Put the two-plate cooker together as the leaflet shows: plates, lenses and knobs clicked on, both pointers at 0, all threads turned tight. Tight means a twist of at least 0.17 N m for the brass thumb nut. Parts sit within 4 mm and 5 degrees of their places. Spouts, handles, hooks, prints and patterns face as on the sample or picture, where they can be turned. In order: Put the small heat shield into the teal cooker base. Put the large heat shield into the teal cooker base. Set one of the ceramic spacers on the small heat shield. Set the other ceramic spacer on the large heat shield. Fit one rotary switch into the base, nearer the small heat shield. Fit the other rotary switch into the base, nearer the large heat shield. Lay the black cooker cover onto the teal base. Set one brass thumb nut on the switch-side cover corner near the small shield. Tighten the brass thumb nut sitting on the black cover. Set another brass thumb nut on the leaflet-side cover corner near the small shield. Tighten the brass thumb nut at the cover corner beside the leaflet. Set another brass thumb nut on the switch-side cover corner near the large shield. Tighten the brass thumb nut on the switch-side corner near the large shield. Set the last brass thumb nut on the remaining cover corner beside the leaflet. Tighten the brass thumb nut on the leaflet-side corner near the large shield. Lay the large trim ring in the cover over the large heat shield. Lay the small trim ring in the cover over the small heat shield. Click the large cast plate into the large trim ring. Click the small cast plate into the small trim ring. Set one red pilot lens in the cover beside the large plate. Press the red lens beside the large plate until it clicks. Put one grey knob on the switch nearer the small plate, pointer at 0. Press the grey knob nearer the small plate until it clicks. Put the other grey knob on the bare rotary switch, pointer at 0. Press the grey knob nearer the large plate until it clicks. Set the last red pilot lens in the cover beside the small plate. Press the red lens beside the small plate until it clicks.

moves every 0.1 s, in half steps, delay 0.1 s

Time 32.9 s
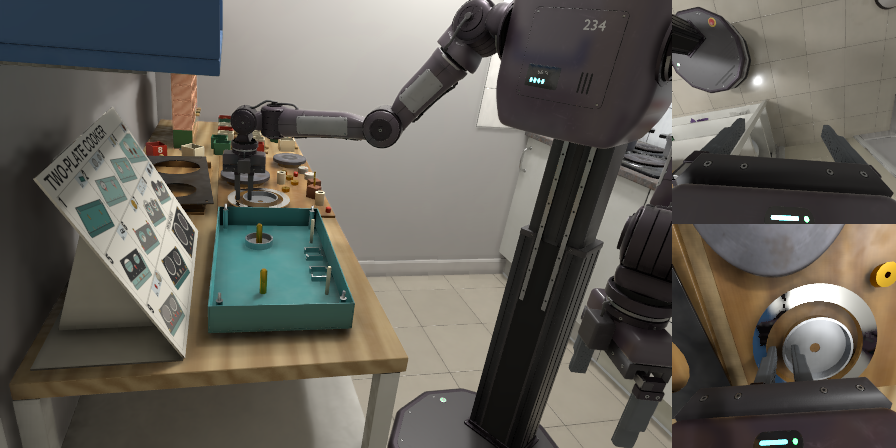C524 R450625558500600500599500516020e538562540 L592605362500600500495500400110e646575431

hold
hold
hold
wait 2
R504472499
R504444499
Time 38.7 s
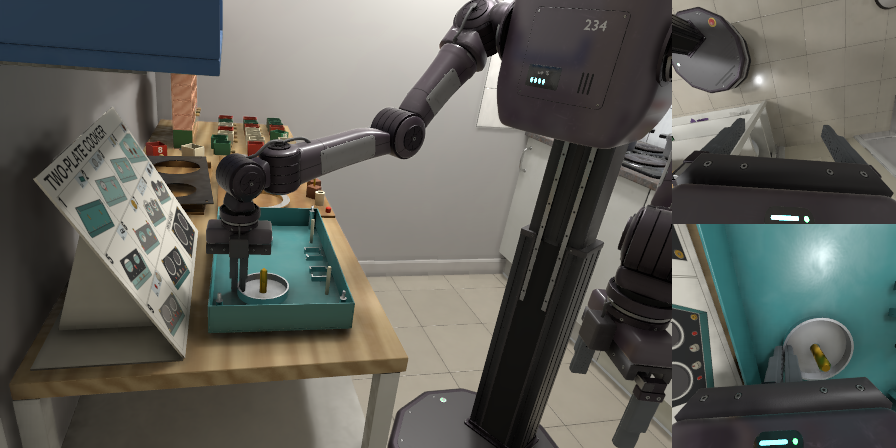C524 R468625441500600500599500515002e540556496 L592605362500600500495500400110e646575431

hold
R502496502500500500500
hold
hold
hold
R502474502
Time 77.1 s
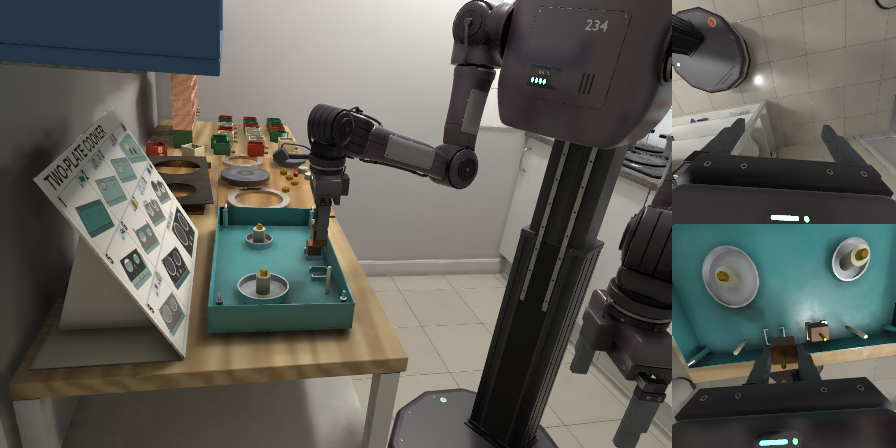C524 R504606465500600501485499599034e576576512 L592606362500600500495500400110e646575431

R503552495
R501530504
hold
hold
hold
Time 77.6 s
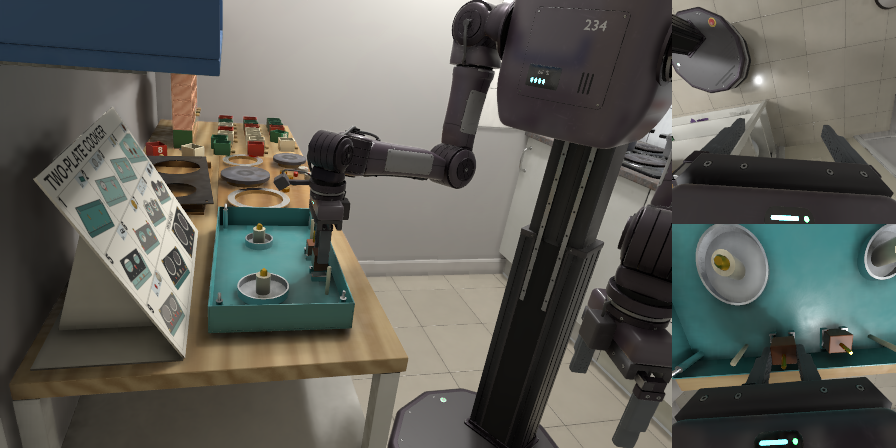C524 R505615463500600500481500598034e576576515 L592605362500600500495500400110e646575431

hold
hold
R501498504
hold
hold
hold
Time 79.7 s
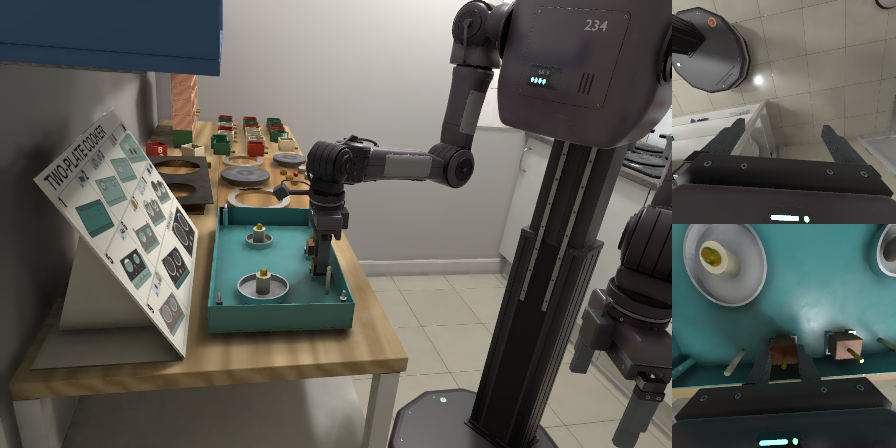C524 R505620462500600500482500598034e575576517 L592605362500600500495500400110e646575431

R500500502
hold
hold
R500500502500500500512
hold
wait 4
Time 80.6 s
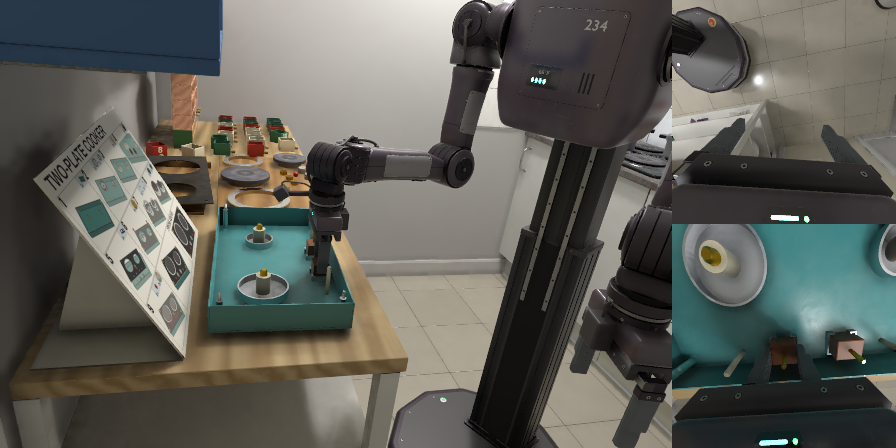C524 R505621462500600500482500598045e575576517 L592605362500600500495500400110e646575431

hold
R502498502
hold
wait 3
R500484502
R500466502
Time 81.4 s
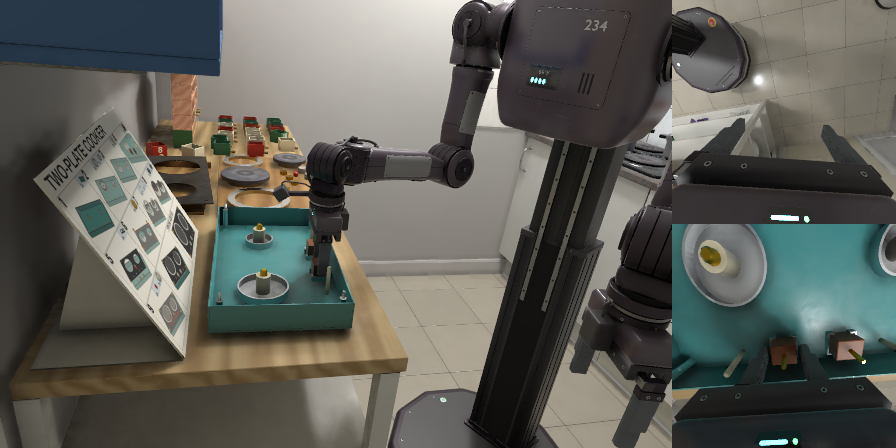C524 R505621462500600500482500598046e575576517 L592605362500600500495500400110e646575431

R502450502
R502444502
R500452500
R500466500e490498492
R500482502
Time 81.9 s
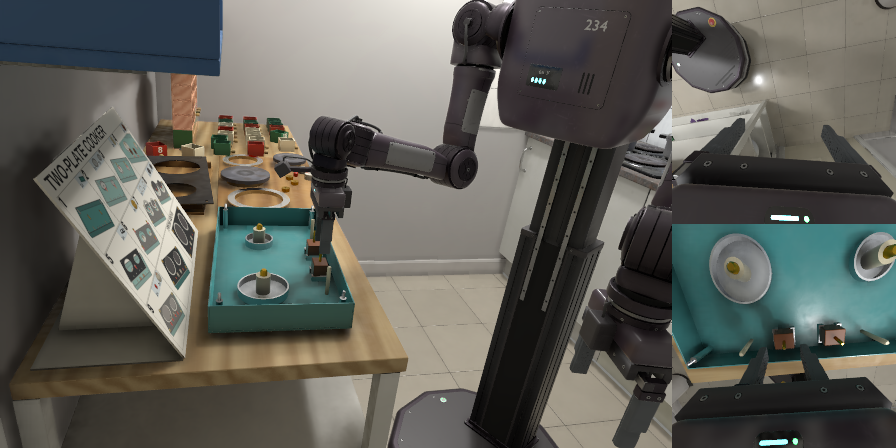C524 R505608462500600500482500598046e576576512 L592605362500600500495500400110e646575431

hold
hold
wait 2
R502498502
B499494493
B498485482
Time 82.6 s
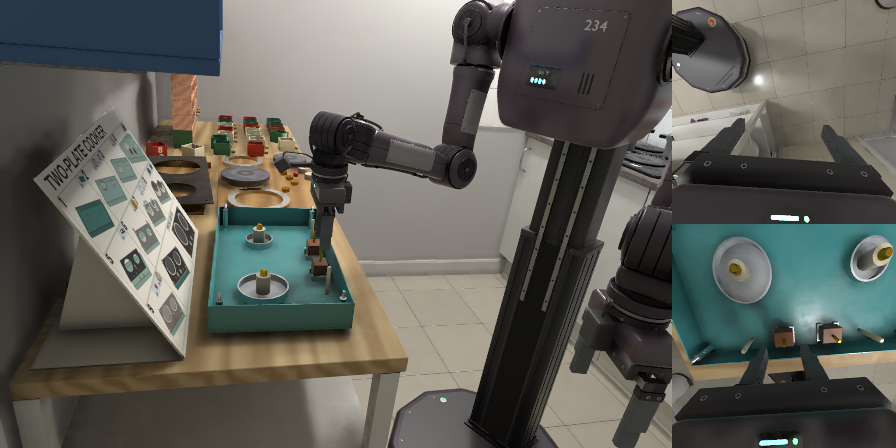C524 R505607462500600500482500598046e575576513 L592606362500600500495500400110e646575431

B497474468
B496464456
B494455446
B493448438
B492443432
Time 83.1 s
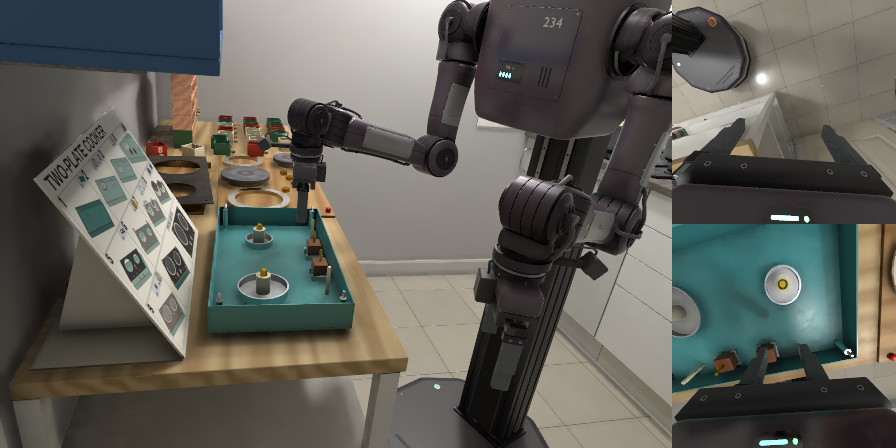C524 R491607498500600500498500600046e569576533 L561606386500600500479500402110e628575443

B491441428
B490441427
B490441428
B491444431
B492449437
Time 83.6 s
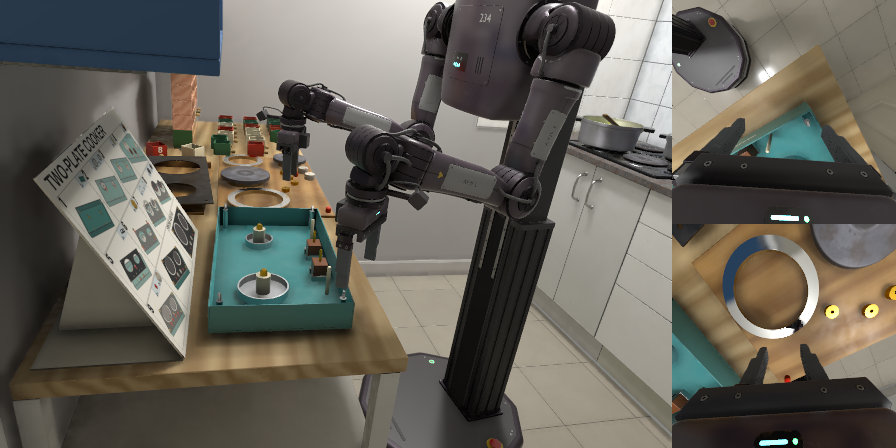C524 R480607566500600500525500597046e565576578 L517605439500600500453500412110e597575475

B493455445
B495463455
B497473466
B498484479
B500493491
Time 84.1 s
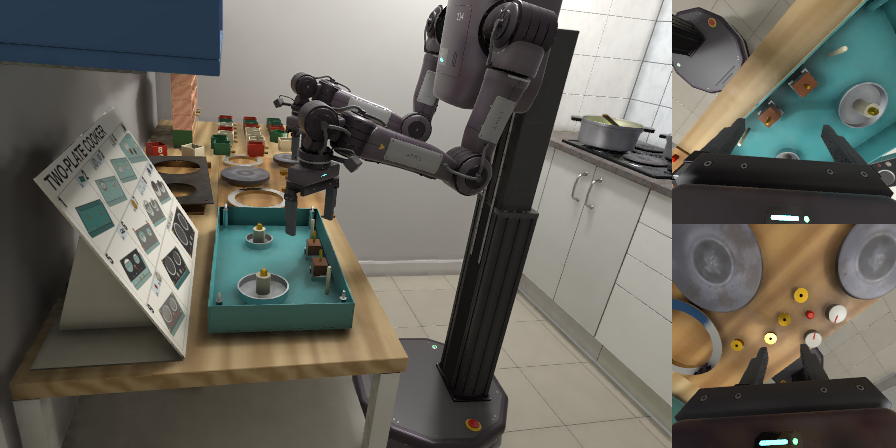C524 R484607611500600499542500591046e570576609 L497605479500600500438500421110e581575502

B504495493
B509489483
B515479468
B521469456
B525461446
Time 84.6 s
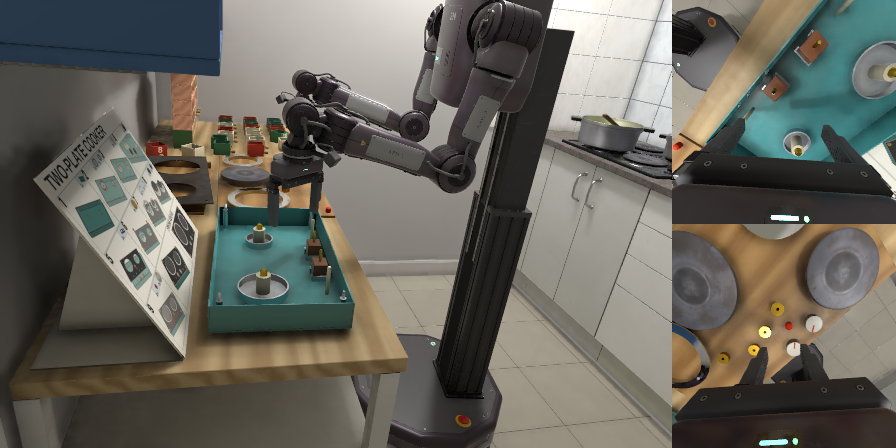C524 R482606624500600501549499587046e568576618 L486606491500600501432501426110e573575510

B529455437
B531451431
B532449428
B532449427
B532450428
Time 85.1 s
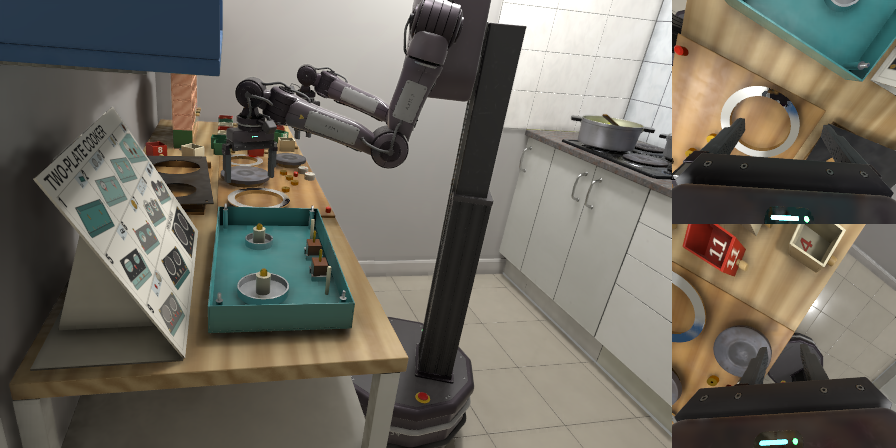C524 R483607681500600500569500572046e565576650 L453606552500600500416500446110e543575544

B530452431
B528456436
B525461445
B521468455
B515477467
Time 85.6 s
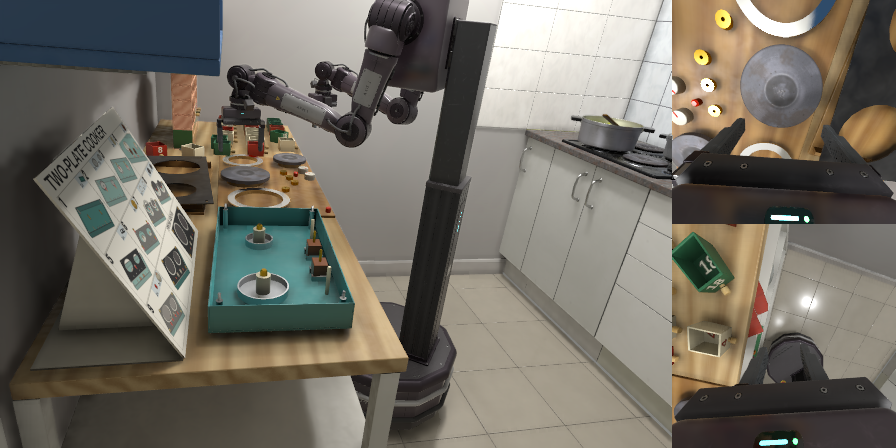C524 R498607732500600499585500553046e570576682 L437605614500600500405500468110e522575586

B510487479
B504495491
hold
hold
hold
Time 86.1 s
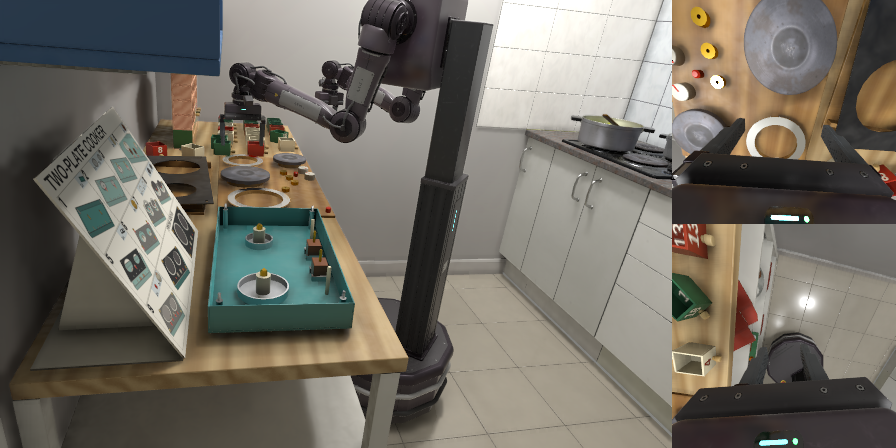C524 R502607741500600500587500549046e573576691 L436605626500600500404500473110e519576598

hold
hold
hold
hold
hold
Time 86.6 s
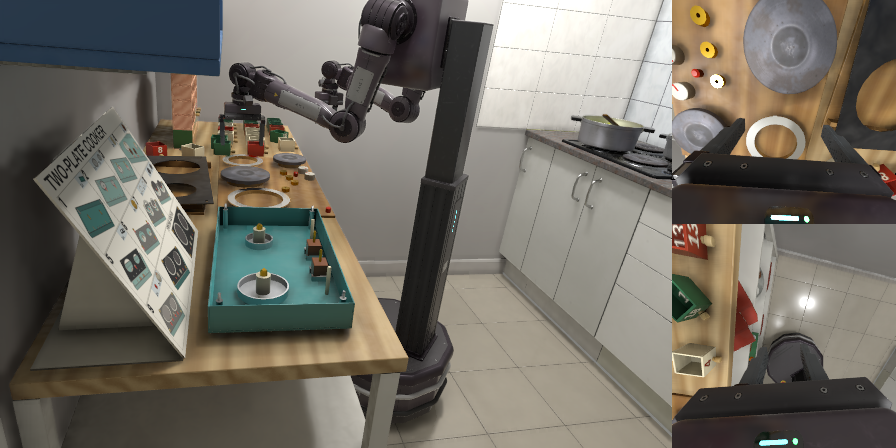C524 R502607742500600500587500549046e573576691 L436605627500600500404500473110e518575598

hold
R517500517500506500500 L492500487500512500495
R531500537500514500500 L481500473500526500500
R536500542500516500500 L472498458500540500500
R533500536500512500500 L463500446500550500500
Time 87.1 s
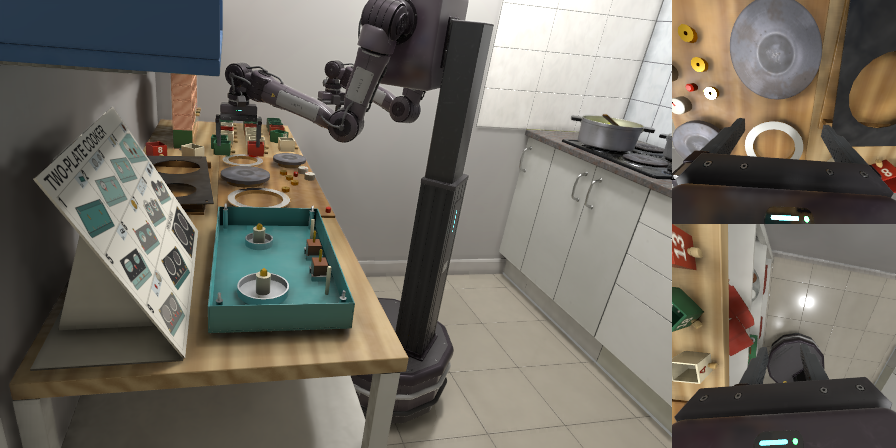C524 R506607747500600500590500543046e573576692 L432606623500600500401500486110e517575599

R520498521500508500500 L458500439500556500500
R507498505 L455500435500560502500
L450500428500560502500
L444502421500560500500
L439500416500560500500
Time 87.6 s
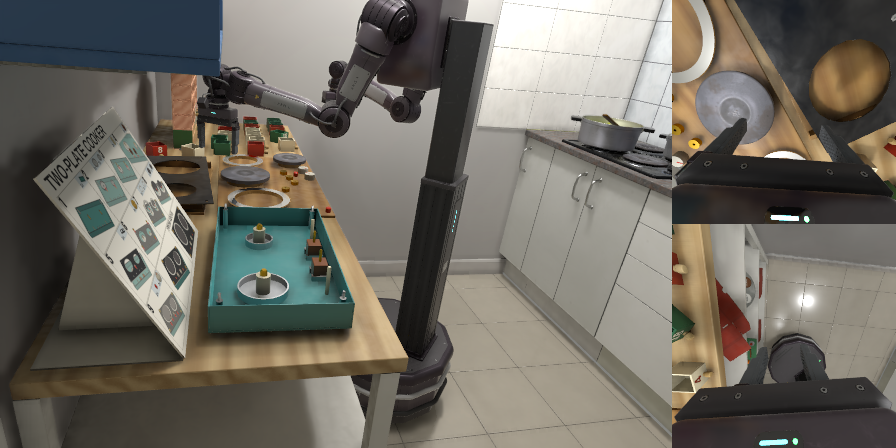C524 R510607750500600500592500538046e574576692 L419606605500600500409500540105e508572600

L439500416500560502500
L447500426500560502500
L458500437500560502500
L461498442500558502500
L466498447498552500500
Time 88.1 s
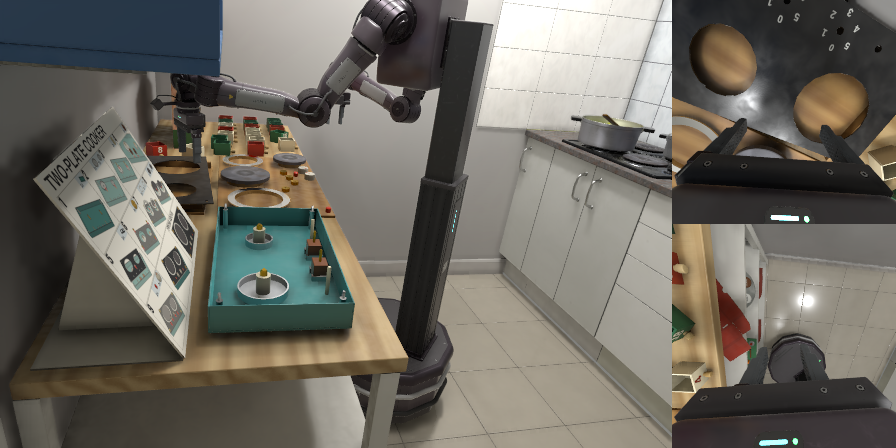C524 R510607750500600500592500538046e574576692 L404607584500600501446500584105e492564593

L472498458498540500500
L480498471500528502500
L493498485
hold
L504496501500500500500
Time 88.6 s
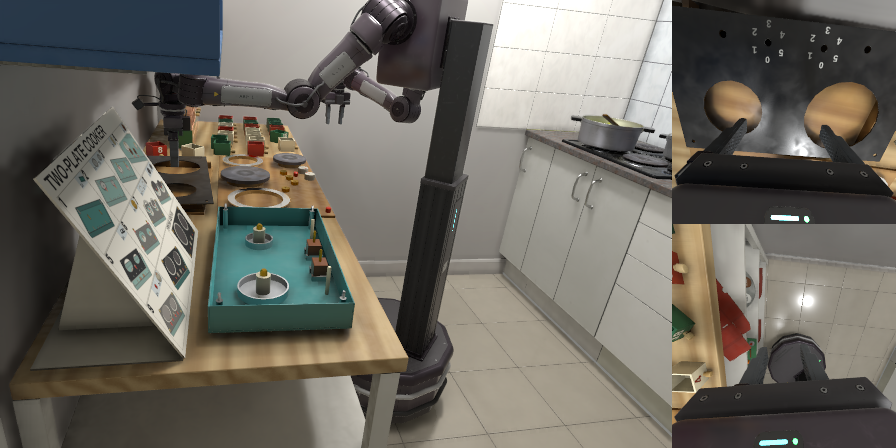C524 R510607750500600500592500538046e574576692 L398607576500600500471500596105e484558585

hold
L502498502
L502502502
L504520501
L506542501
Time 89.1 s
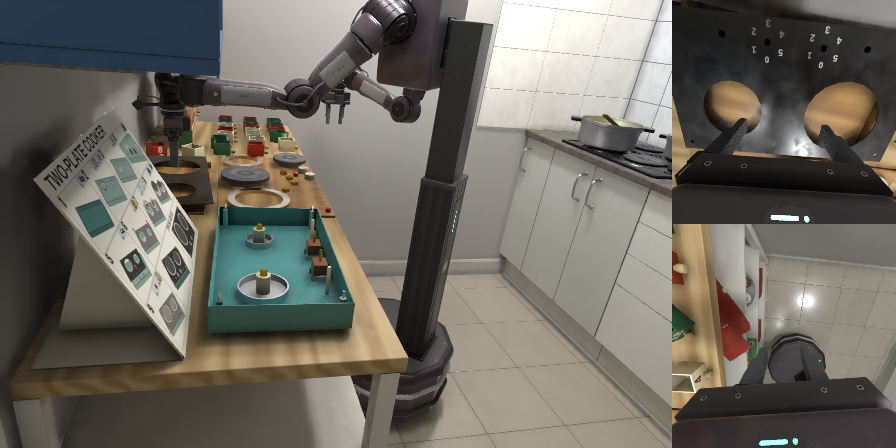C524 R510607750500600500592500538046e574576692 L398609576500600500471500596105e484558584

L506556499
L504558499
L504550499
L504536499500502502500
L504518501
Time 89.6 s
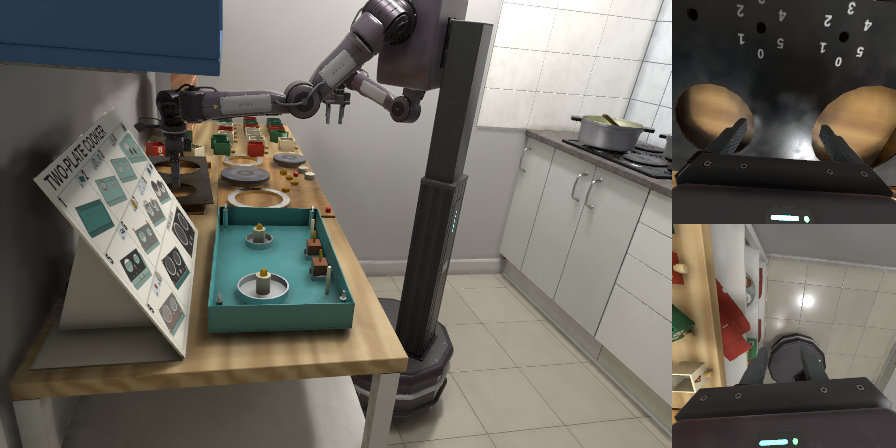C524 R510607750500600500592500538046e574576692 L398624576500600500471500596105e485557580

hold
L502496502
L502496502500500500464
hold
hold
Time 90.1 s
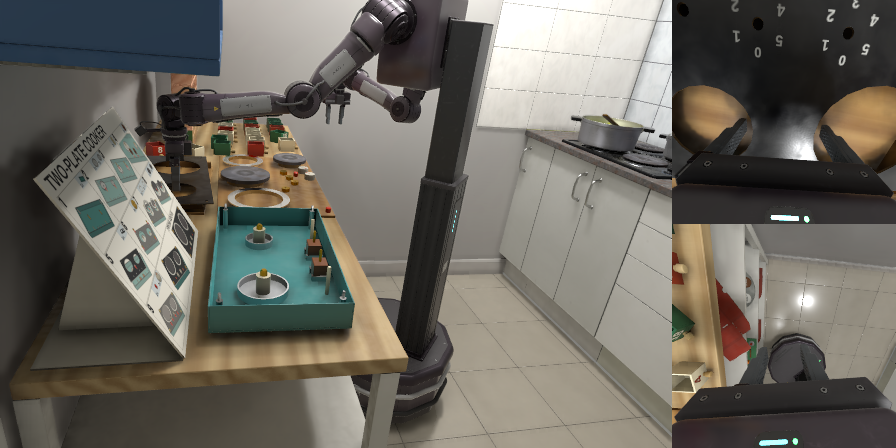C524 R510607750500600500592500538046e574576692 L398625576500600500472500596105e485557580

hold
hold
hold
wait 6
L505496505
L507494507
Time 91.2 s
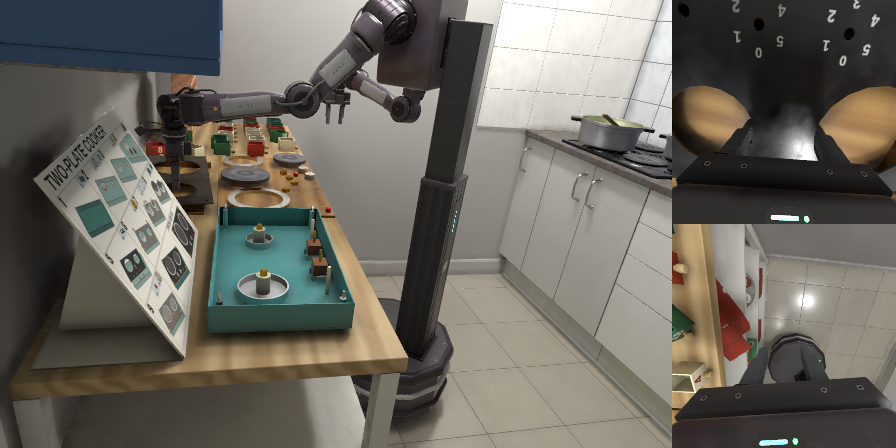C524 R510607750500600500592500538046e574576692 L398625576500600500472500596081e485557580

hold
hold
hold
L502484502
L502472500
L502464500
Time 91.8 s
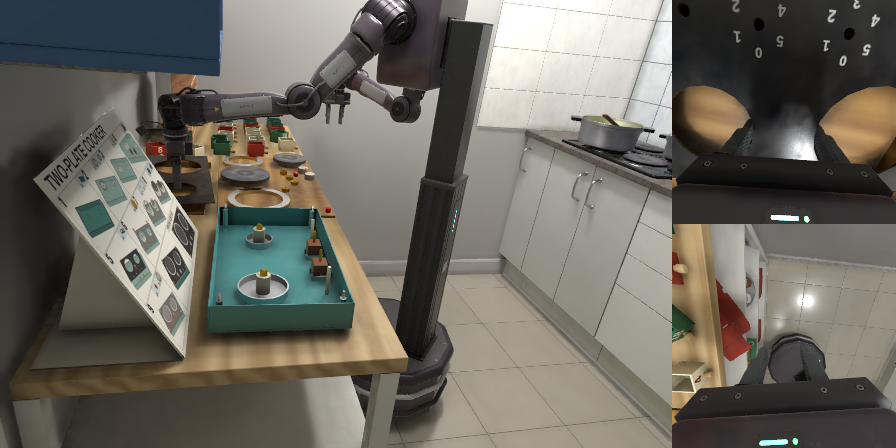C524 R510607750500600500592500538046e574576692 L399624577501600501472500596081e485558581

L502464502
L502464502
L502466502
L504468501
L504466499
